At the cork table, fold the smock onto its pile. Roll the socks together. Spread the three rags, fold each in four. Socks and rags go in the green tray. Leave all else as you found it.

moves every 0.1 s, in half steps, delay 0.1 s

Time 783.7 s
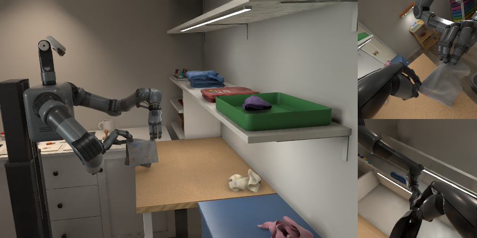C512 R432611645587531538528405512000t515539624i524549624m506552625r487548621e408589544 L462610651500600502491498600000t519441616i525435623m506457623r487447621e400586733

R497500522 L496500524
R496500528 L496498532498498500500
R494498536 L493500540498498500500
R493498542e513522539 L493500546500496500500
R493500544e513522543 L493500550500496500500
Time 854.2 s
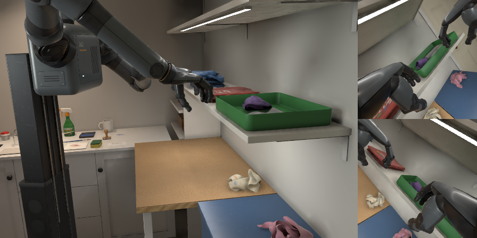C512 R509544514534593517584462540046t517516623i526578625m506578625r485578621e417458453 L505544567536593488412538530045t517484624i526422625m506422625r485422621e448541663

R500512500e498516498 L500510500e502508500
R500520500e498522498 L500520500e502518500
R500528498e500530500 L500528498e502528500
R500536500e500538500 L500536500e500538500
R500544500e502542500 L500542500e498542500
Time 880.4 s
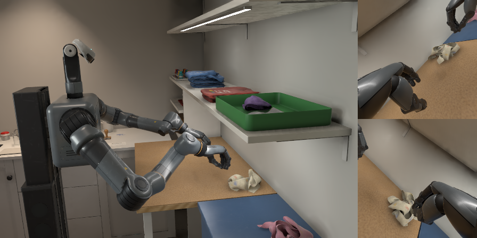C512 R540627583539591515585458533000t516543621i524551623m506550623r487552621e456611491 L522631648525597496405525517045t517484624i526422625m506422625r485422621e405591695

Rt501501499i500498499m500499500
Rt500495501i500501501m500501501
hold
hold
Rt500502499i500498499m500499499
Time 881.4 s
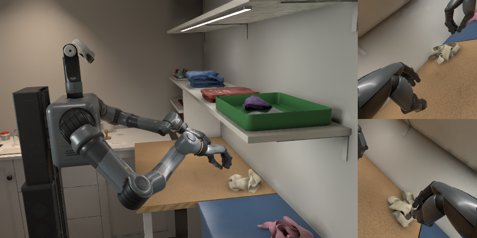C512 R541627584537592515585460534011t516534622i525561625m506560626r486560622e457611492 L522631648525597495405525517045t517484624i526422625m506422625r485422621e406591695

R516500527495498510500m500508499r499509499
R518500529495498510500t500497500i500503499
R520502529495498510500
R520504527495500510500
R520504529497500510500
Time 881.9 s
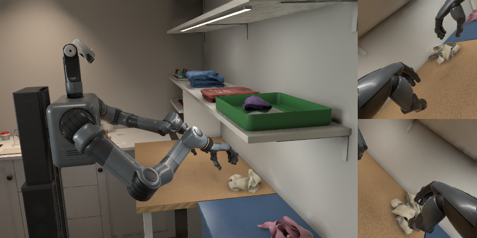C512 R545628591529595512588469536044t516516623i526576625m506577625r485577621e464607501 L522631648525597496405525517045t517484624i526422625m506422625r485422621e406591695

R520504529497498510500
R520506527495498510500
R520506525495498510500
R520508525495498510500
R520510525495498508500
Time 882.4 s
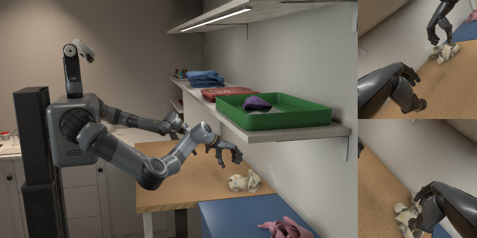C512 R551630599519598508590479538045t516516623i526577624m506577625r485577621e470603511 L522631648525597496405525517045t517484624i526422625m506422625r485422621e406591695

R520512525497498508500
R520514523497498508500
R519518521495498508500
R517522519495498508500
R517522517498498506500
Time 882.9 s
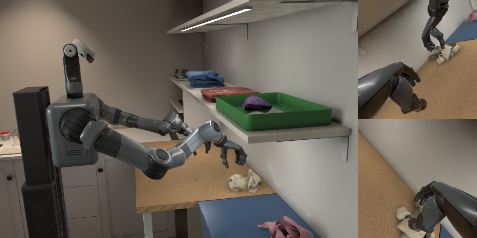C512 R556634605511599504591489541045t516516623i526577624m506577625r485577621e473598522 L522631648525597496405525517045t517484624i526422625m506422625r485422621e406591695

R517524517498498506500
R515526515498500506500
R513524513498500504500
R511522511498498504500
R509518509
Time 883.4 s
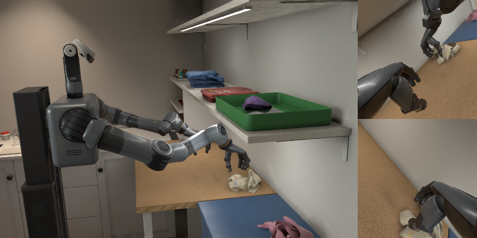C512 R560641610504600502591495542045t516516623i526577624m506577625r485577621e474595533 L522631648525597496405525517045t517484624i526422625m506422625r485422621e406591695

R508512505
R504508502500500500500
hold
hold
hold
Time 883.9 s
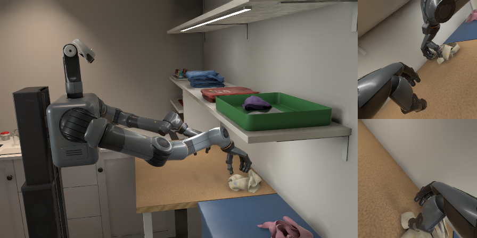C512 R562644611503600501590497543045t516516623i526577624m506577625r485577621e474593537 L522631648525597495405525517045t517484624i526422625m506422625r485422621e406591695

hold
R500502500t500501500m500499500r500495500
R498506500500500502500t501508500i500497500m500498500r501494500
R496510500t500503500i500498500r500498500
R496512498t501506500i500497500m500498500r500497500
R496514498t501513497i499492499m500495499r500497500
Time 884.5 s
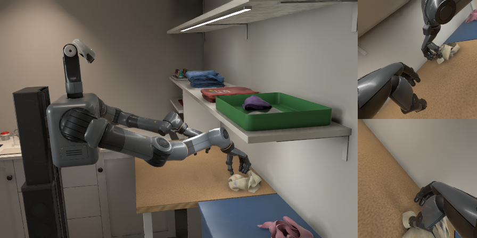C512 R561646611502600501590498543038t517520623i526575624m506575625r485573621e474593538 L522631648525597495405525517045t517484624i526422625m506422625r485422621e406591695

R498514498500500502500t500502500i500499500m500499500r500498500
R498514500t500496500m500499500r500502500
R496512500
R496510500498500500500
R498506498
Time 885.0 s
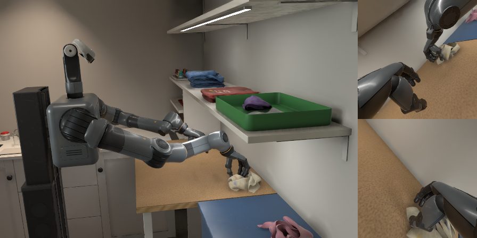C512 R561650611501600501590499543036t517521623i526573624m506573624r485573621e473595538 L522631648525597495405525517045t517484624i526422625m506422625r485422621e406591695

R500504500
R500502500
hold
hold
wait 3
R500502500
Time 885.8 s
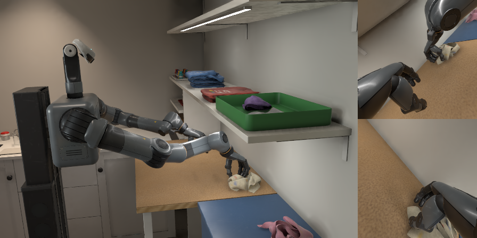C512 R560650611501600500590499543037t517520623i526573624m506573624r485573621e473595538 L522631648525597495405525517045t517484624i526422625m506422625r485422621e406591695

R500504500
R500504500
R498504500
R498504500
hold
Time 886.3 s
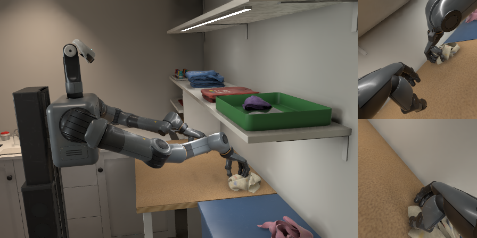C512 R560651611501600500590499543037t517520623i526573624m506573624r485573621e472595539 L522631648525597495405525517045t517484624i526422625m506422625r485422621e406591695

hold
R500500500
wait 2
R500500500
R500502500
R500504500
R500504500
R500504500
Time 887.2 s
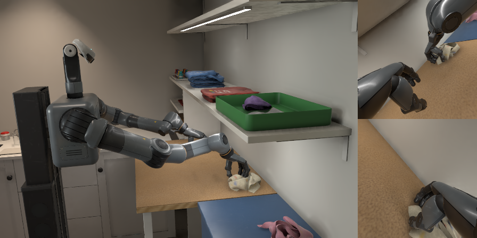C512 R560652611501600500590499543037t517520623i526573624m506573624r485573621e472595539 L522631648525597495405525517045t517484624i526422625m506422625r485422621e406591695

hold
Rt500500501
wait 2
R500506498t500505500i500496500m500495500r500495500
hold
R500504498t500506500i500496500r500495500
Ri500496500m500495500r500495500
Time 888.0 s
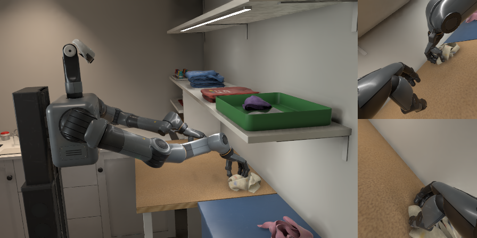C512 R560652611501600500590499543034t517521624i526571624m506571624r485571621e472595539 L522631648525597495405525517045t517484624i526422625m506422625r485422621e406591695

Rt500506499i500496500r500495500
Rt500507499i500496500m500495500r500495500
Ri500496500m500495500r500495500
Rt500506500i500496500m500495500r500495500
Ri500496500m500495500r500495500
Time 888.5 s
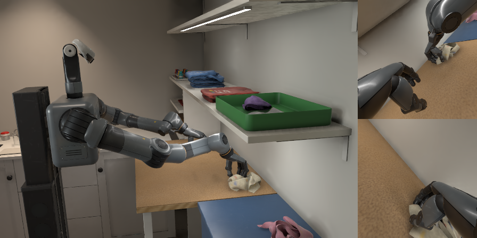C512 R560652611501600500590499543023t516525624i525565624m506563624r486563621e472595539 L522631648525597495405525517045t517484624i526422625m506422625r485422621e406591695

Rt500507500i500496500m500495500r500495500
R502504498t501508499i500496500m500495500r500495500
Rt501509499i500496500m500495500r500495500
Rt501508499i500495500m500495500r500495500
Rt500507499i500495500m500495500r500495500
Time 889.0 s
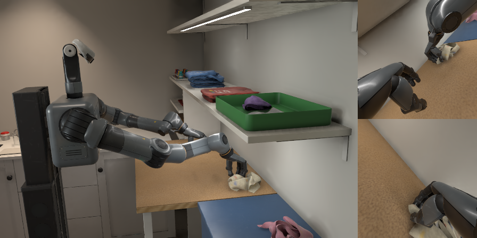C512 R560652611501600500590499543011t517530624i525559625m506555625r487555621e472595539 L522631648525597495405525517045t517484624i526422625m506422625r485422621e406591695

Rt500507500i500495500m500495500r500495500
Rt500507500i500495500m500495500r500495500
Rt500507500i500495500
Rt500509499i500495499
R502504500t500510499i500495499
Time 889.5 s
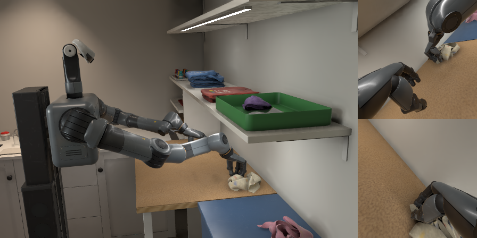C512 R560652611501600500590499543000t516534625i524552625m506550626r487548621e472595539 L522631648525597495405525517045t517484624i526422625m506422625r485422621e406591695

Rt502518494i499492497m500494497
Rt503530488i499486494m500490495
Rt505538482i498480491m500487493
hold
hold
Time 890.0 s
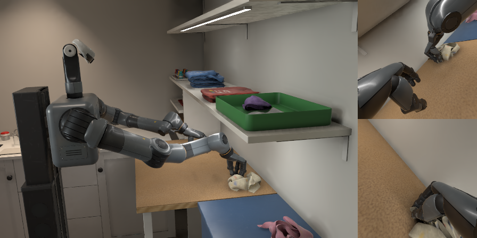C512 R560652611501600500590499543000t516537625i524549624m506551626r487547621e472595539 L522631648525597495405525517045t517484624i526422625m506422625r485422621e406591695

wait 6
R500496498 L502500502500502500500
R500490498502500500500 L506500504500504500500
R498482500502500498500 L508500507500506498500
R496474502502500496500 L507498509500510498500
R490466501505500492500 L511500513498514498500
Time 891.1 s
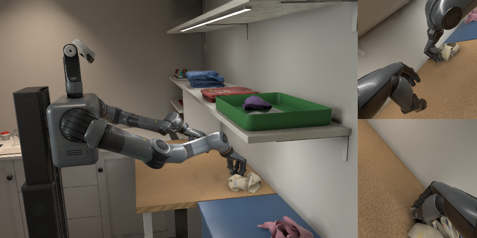C512 R560650611502600501590498543000t516537625i524549624m506550626r487547621e473595537 L523631649525597495405526520045t517484624i526422625m506422625r485422621e406590695

R482464499505500490500 L517500515498516496500
R472470498505500490500 L519500513498514496500
R464478496505500492500 L519498515498512496500
R460482495505498492500 L517498513498510496500
R458486495505496492500 L517498509498508496500
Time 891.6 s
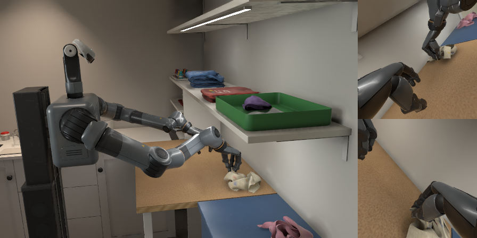C512 R555642611509599505590490543000t516537625i524549624m506550626r487547621e472601527 L527631652527596490409528531045t517484624i526422625m506422625r485422621e409584696

R456490495505496492500 L515500509498508496500
R456492495502498494500 L514500507498508496500
R456492495502498494500 L514500507500506496500
R456494495502496494500e488514469 L514500507500506498500
R456496493502496496500 L514500505498506498500
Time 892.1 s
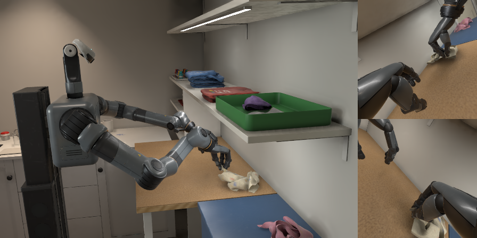C512 R544638610517598509588481544000t516537625i524549624m506550626r487547621e467608517 L532631655530595487413532538045t517484624i526422625m506422625r485422621e412582696

R458496493504498496500 L514498503498506498500
R456500495504498494500 L512500501500506498500
R456500493502498494500 L514500501500508498500
R456500493502498496500 L514500501498508498500
R456500493502496496500 L514498501498506498500
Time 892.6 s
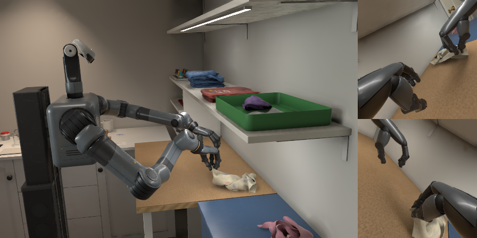C512 R532637608522597512585475546000t516537625i524549624m506550626r487547621e462613510 L535631656531594484416534543045t517484624i526422625m506422625r485422621e416581695

R457502491502496496500 L512500499500506498500
R457500491502498496500 L512498497500506498500
R457500491502498496500e484510477 L512500499498506500500
R459500491502498496500 L510500499498506500500
R459500491502498496500 L510500495500506498500
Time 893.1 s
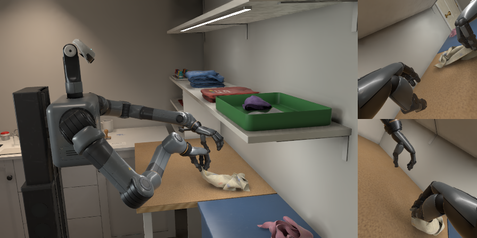C512 R520637606526595515583470547000t516537625i524549624m506550626r487547621e456617503 L539631655531593481420536548045t517484624i526422625m506422625r485422621e420582693

R459500491 L510500495500506498500
R463500489500498498500 L508498495
R470500492 L506500494500504500500
R478500495502498500500 L504502496
R484500497 L504500498500502500500
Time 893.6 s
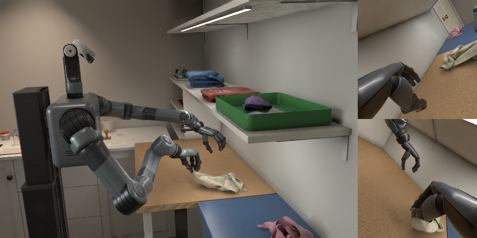C512 R509637604528594517581467549000t516537625i524549624m506550626r487547621e451620499 L542631654531593479423537552045t517484624i526422625m506422625r485422621e422584691

hold
hold
hold
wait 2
R500500500500500498500
hold
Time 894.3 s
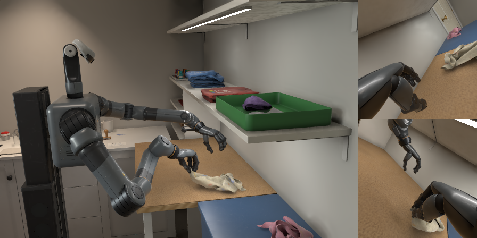C512 R507637603528594518581467549000t516537625i524549624m506550626r487547621e450620498 L543631654531593479424537553045t517484624i526422625m506422625r485422621e423584691

L500500496
hold
hold
hold
L502500496
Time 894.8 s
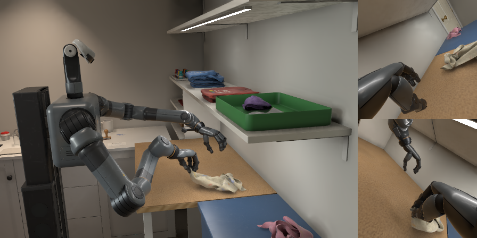C512 R507637603529594518580466549000t516537625i524549624m506550626r487547621e450620498 L543631653531593479424537553045t517484624i526422625m506422625r485422621e423584691

L509500491e510494497
L515502485502500502500
L519502483502498502500
L522504477502498502500
L524504474502498504500
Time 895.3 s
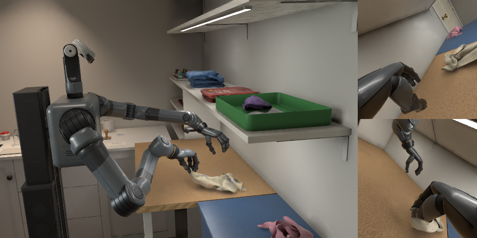C512 R507637603529594518580466549000t516537625i524549624m506550626r487547621e450620498 L546632650530593480423536552045t517484624i526422625m506422625r485422621e427583689

L526506470504498504500
L526506470504496504500
L524508468504496504500
L522508469504496504500
L522508467504496502500
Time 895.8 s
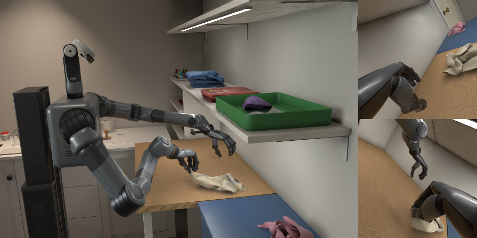C512 R507637603529594518580466549000t516537625i524549624m506550626r487547621e450620498 L552633643526595483420531551045t517484624i526422625m506422625r485422621e435584684

L520510467502496502500
L520512467502494504500
L518512467504494504500
L516508471504494504500
L512508477
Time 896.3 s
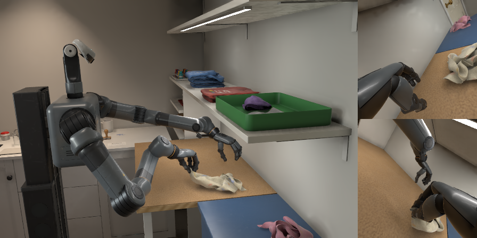C512 R507637603529594518580466549000t516537625i524549624m506550626r487547621e450620498 L558636634523596486417527548045t517484624i526422625m506422625r485422621e442586677

L507506482502498502500
L505504488
L503502492500498500500
hold
hold
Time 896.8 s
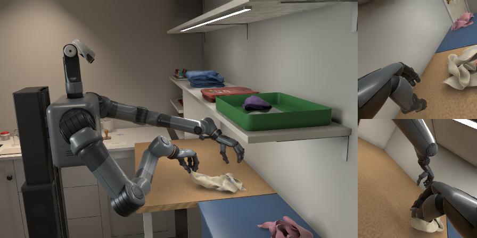C512 R507637603529594518580466549000t516537625i524549624m506550626r487547621e450620498 L560638629521597488415524546045t517484624i526422625m506422625r485422621e445587673

hold
L500500498500502500500t500495500i500505500m500505500r500505500
L499500492500506502500t500491499i500504500m500502500
L497500486502508502500t500497500i500502500r500501500
L497500482504510504500t500497500i500502500m500501500r500501500
L496500476504516506500t501491498i500506499m500504499
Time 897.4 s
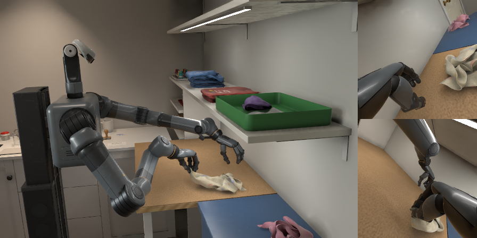C512 R507637603529594518580466549000t516537625i524549624m506550626r487547621e450620498 L559638627520597488417523550037t517478623i526425625m506425625r485425621e446587673

L494500472504518506500t500499500i500501500m500501500
L492502471504518506500t500503500m500501500
L492502473504520506500
L492504473506522506500
L490506473508522507500
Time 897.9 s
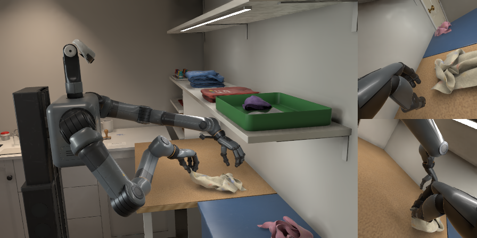C512 R507637603529594518580466549000t516537625i524549624m506550626r487547621e450620498 L557639620512599489426516565035t517479623i526427625m506427624r485426621e450585668

L490506473508520507500
L490508475508520507500
L488512477508522507500
L488516477508520507500
L491520485506514506500e514494477
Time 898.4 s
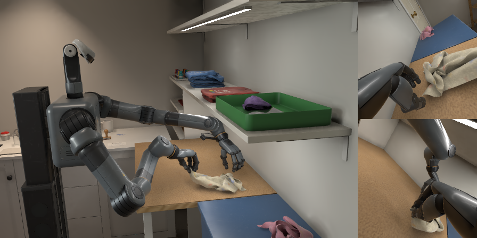C512 R507637603529594518580466549000t516537625i524549624m506550626r487547621e450620498 L554642613504600495440507580036t517479623i526427625m506427624r485426621e454584661

L495524492504508504500
L498522496502504500500
L498522500
L500514500500500500500
L500510500
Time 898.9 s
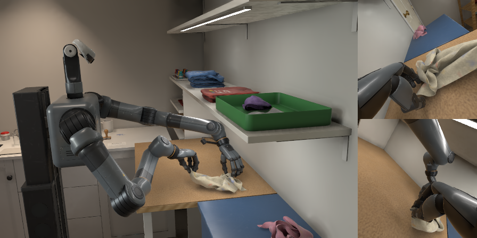C512 R507637603529594518580466549000t516537625i524549624m506550626r487547621e450620498 L553648612502600497445504583036t517479623i526427625m506427624r485426621e456585657

hold
hold
hold
Lt500496500i500505500m500505500r500504500
hold
Lt500496500i500505500r500505500
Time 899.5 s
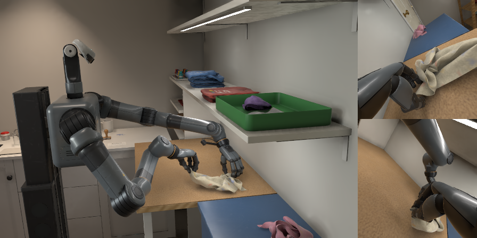C512 R507637603529594518580466549000t516537625i524549624m506550626r487547621e450620498 L553649612502600497445503583034t517479623i526428625m506428624r485427621e457585656

Lt500497500i500505500m500505500r500504500
Lt500497500i500505500r500504500
Lt500497500i500505500m500505500r500504500
Lt500497500i500505500m500505500r500504500
Lt500497500i500505500m500505500r500504500
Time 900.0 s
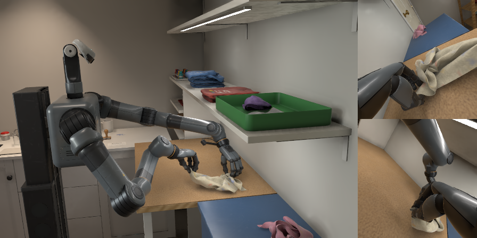C512 R507637603529594518580466549000t516537625i524549624m506550626r487547621e450620498 L553649612502600497445503583020t517473623i525437625m506436624r486435621e457585656

Lt500497500i499505500m500505500r500504500
Lt500496500i499506500m500505500r500504500
Lt500496500i499506500m500505500r500504500
Lt500496500i499506500m500505500r500504500
Lt500496500i499506500m500505500r500505500
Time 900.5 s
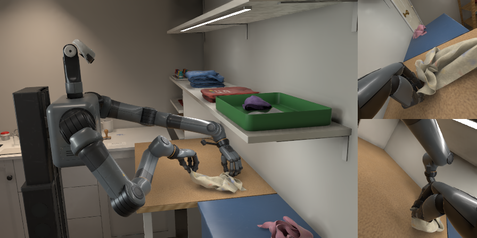C512 R507637603529594518580466549000t516537625i524549624m506550626r487547621e450620498 L553649612502600497445503583007t517468623i524445625m506444625r486441621e457585656

Lt500496500i499506499m500505500r500505500
Lt500496500i500506498m500505500r500505500
Lt500496500i500504499m500505500r500505500
Lt500495500r500505500
Lt500494500r500505500
